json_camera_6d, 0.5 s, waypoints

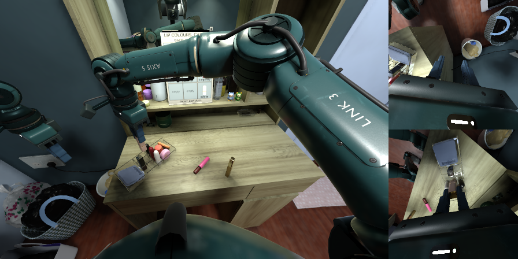R -182 24 427, 0 75 66, -78 -41 47, 18. L -424 80 411, 0 75 66, -91 -28 32, 42. Base. Head -7 41. Camera 1213, 0 -75 -66
{"right": {"position": [-0.182, 0.024, 0.427], "rotation": [-0.630, 0.509, -0.586, -0.776, -0.415, 0.474], "gripper": 0.018}, "left": {"position": [-0.424, 0.080, 0.411], "rotation": [-0.420, 0.598, -0.683, -0.908, -0.277, 0.315], "gripper": 0.042}, "base": [0.000, 0.000, 0.000], "head": [-0.119, 0.720]}

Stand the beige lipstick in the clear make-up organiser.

{"right": {"position": [-0.181, 0.050, 0.448], "rotation": [-0.640, 0.504, -0.580, -0.769, -0.414, 0.488], "gripper": 0.000}, "left": {"position": [-0.424, 0.081, 0.410], "rotation": [-0.419, 0.598, -0.683, -0.908, -0.277, 0.315], "gripper": 0.042}, "base": [0.000, 0.000, 0.000], "head": [-0.119, 0.720]}
